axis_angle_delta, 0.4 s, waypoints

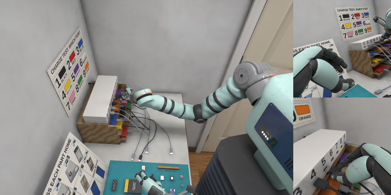R 516 -491 194, 71 -19 -68, -24 -97 2, 4, tips 14 28 105, 13 51 106, 6 37 56. L 453 -66 208, 3 -72 -69, -78 42 -47, 26, tips 13 -20 104, 18 -58 105, 4 -58 105. Base. Camera 509 192 875, -14 -69 -71, -98 19 0

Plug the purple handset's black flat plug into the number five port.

right position: 0.2 0.0 -0.1; rotation: -0.48 0.87 0.01 0.7; gripper: 0.0; thumb: 0.1 0.7 -0.2; index: 0.1 -0.7 -0.2; middle: 0.0 0.0 0.0
left position: 0.0 0.0 0.0; gripper: 2.6; thumb: 0.0 0.0 0.0; index: 0.0 0.0 0.0; middle: 0.0 0.0 0.0
base: 0.0 0.0 0.0
